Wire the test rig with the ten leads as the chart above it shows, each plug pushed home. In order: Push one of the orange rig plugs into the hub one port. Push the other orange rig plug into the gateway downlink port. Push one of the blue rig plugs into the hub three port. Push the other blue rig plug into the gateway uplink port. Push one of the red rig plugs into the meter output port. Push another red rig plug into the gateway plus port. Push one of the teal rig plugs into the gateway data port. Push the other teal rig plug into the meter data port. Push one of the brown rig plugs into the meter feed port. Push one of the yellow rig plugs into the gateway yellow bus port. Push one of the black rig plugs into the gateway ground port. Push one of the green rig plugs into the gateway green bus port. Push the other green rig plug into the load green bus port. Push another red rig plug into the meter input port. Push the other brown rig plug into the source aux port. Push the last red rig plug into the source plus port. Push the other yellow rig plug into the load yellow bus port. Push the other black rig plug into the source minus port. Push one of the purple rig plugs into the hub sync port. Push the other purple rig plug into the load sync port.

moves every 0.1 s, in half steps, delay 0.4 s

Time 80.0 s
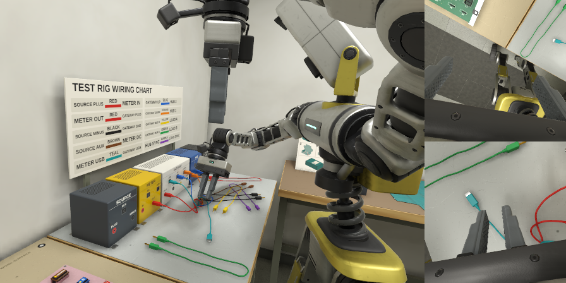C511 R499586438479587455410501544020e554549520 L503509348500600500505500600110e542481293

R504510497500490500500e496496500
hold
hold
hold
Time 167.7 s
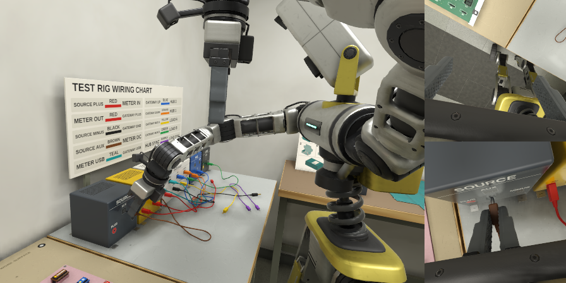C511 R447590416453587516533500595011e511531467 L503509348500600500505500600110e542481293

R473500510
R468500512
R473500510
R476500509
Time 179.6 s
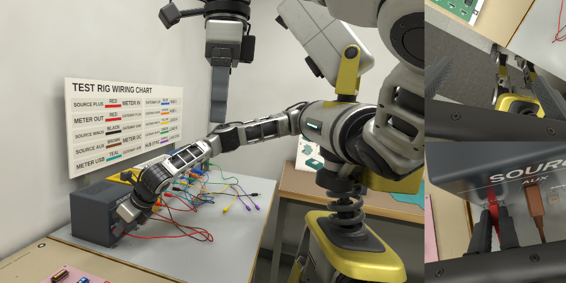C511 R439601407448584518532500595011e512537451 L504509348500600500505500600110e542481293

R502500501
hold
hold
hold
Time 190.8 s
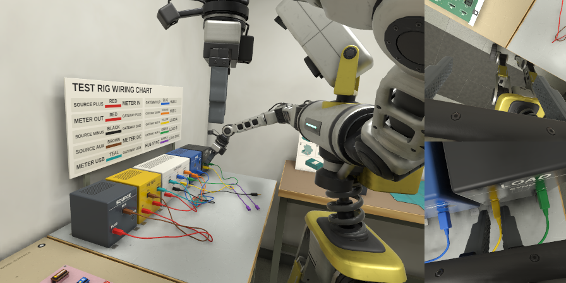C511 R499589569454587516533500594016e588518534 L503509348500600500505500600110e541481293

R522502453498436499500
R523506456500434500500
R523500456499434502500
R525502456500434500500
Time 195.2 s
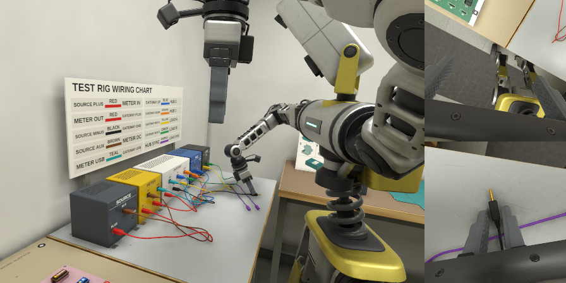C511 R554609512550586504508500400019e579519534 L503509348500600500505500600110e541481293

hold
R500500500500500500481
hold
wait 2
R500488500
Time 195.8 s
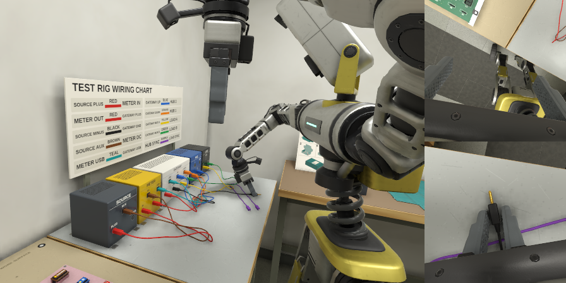C511 R554610512550587504508500400019e579519534 L503509348500600500505500600110e541481293

R500466500
R500440500
R500418500
R493412490501502498500
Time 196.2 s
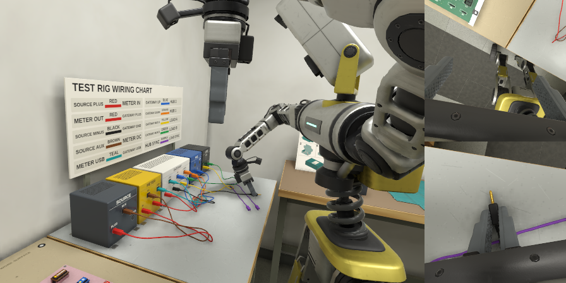C511 R554610512550587504508500400011e579519534 L503509348500600500505500600110e541481293

R482422472501506498500
R468446454501522498500
R460476444501546498500
R458494438498562499500
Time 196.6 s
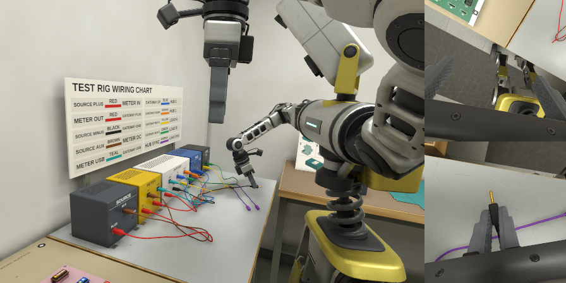C511 R554598512549587504509500400011e586517534 L503509348500600500505500600110e541481293

R459502437498566499500
R456502438500566500500
R454502439499566502500
R454500439499566502500
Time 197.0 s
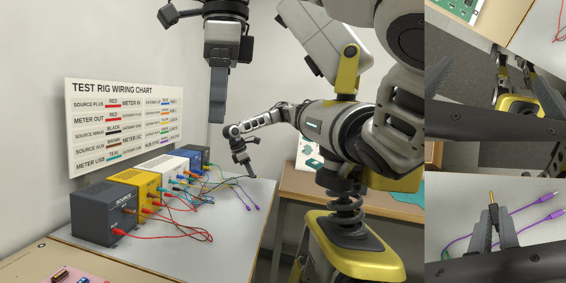C511 R548587503550587496491501400011e583517534 L503509348500600500505500600110e541481293

R453500440500566500500
R453500440500566500500
R453500440500566500500
R452502442500566500500e491496500
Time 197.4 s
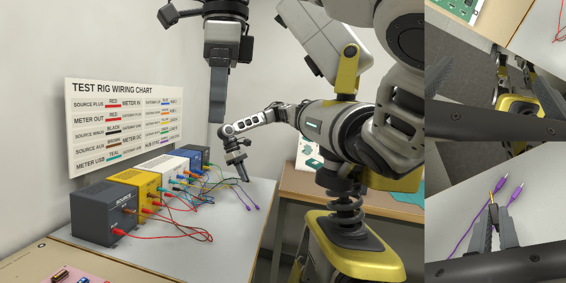C511 R537587488540586469439500421011e577517534 L503509348500600500505500600110e541481293

R451502444500566500500e487496500
R450500446500566500500e485498500
R450500446500566500500e480498500
R452500447499566502500
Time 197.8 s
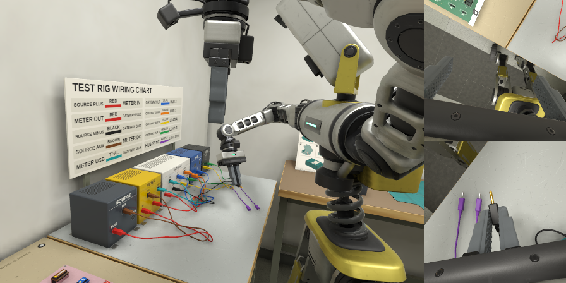C511 R528587476524586456411501454011e576517534 L503509348500600500505500600110e541481293

R453500449500564500500
R454500452500562500500
R456500453500562500500
R456500453500562500500e444518483
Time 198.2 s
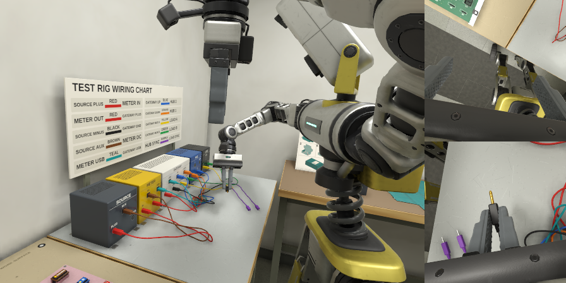C511 R518587464500587450400501502011e572517533 L503509348500600500505500600110e541481293

R453500454500564500500e435536474
R453502454498568499500e426538465
R451500453497568501500
R451498453499568502500
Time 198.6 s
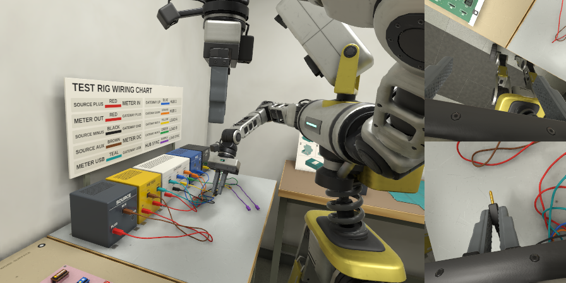C511 R506587452474587457414500551011e559518530 L503509348500600500505500600110e541481293

R455500455500568500500
R457502456500568500500
R457502456500568500500e418528406
R458500454500566500500e427522402
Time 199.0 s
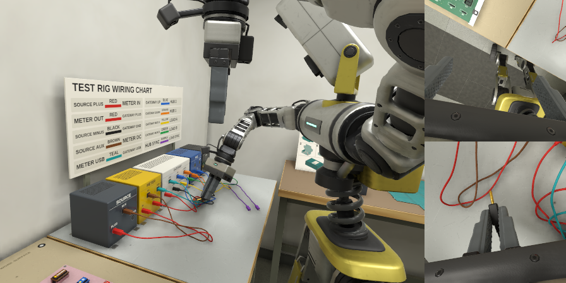C511 R496588441457587474448500586011e541527520 L503509348500600500505500600110e541481293

R459500455499566502500e439522399
R455504455499558502500
R440512454500536500500
R423522462498516499500
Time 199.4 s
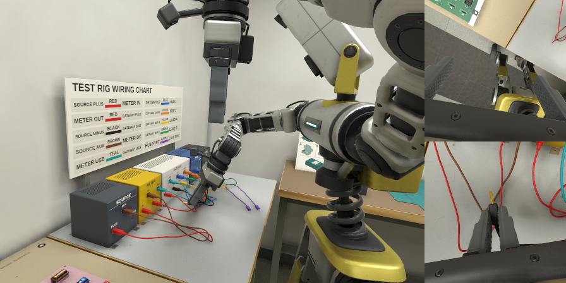C511 R488588433450587495491500600011e527532506 L503509348500600500505500600110e541481293

R414534486
R413542506
R425540518e497504488
R441532519
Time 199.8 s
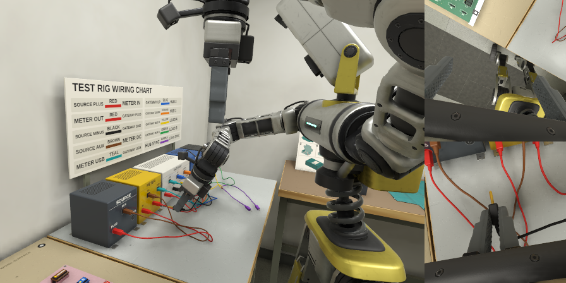C511 R477589423452586516531500595011e516536485 L503509348500600500505500600110e541481293

R456522515
R473516510
R487506505
hold
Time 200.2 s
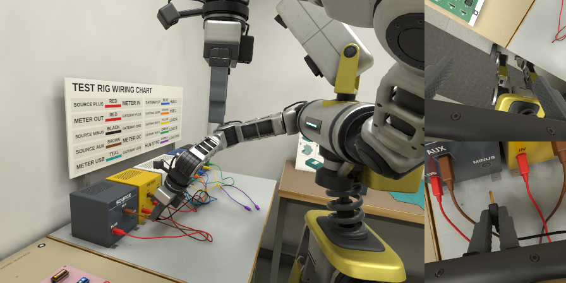C511 R459597422453587516533500594011e515539478 L503509348500600500505500600110e541481293

hold
hold
hold
hold
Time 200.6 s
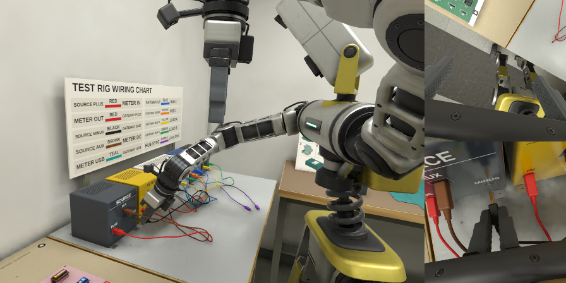C511 R453601424453587516532501595011e515539477 L503509348500600500505500600110e541481293

hold
R496502503
R492502503501502498500
R487500505
R482498505
R476500509
R471500511
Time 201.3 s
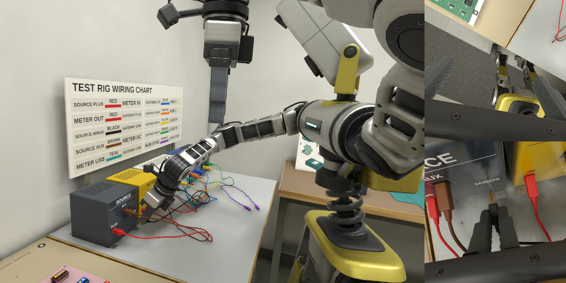C511 R452601425452587516532501595011e515539477 L503509348500600500505500600110e541481293

R468500512
R467500513
R471500511
R476500509
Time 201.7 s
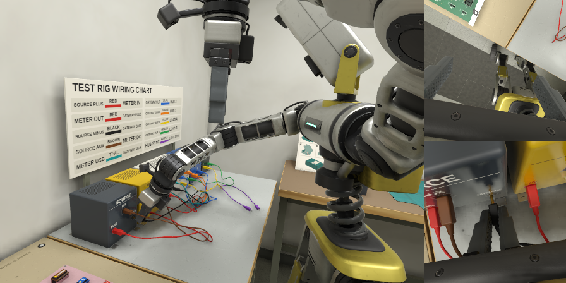C511 R449601426454587516533500594011e514539475 L504509348500600500505500600110e541481293

R489500506
R499500502
R502500501
hold
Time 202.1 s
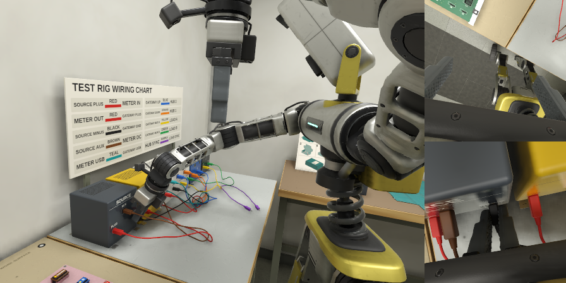C511 R446601427456588516533499594011e514539474 L504509348500600500505500600110e542481293

hold
hold
R500500500502500501510
R500500500502500501505
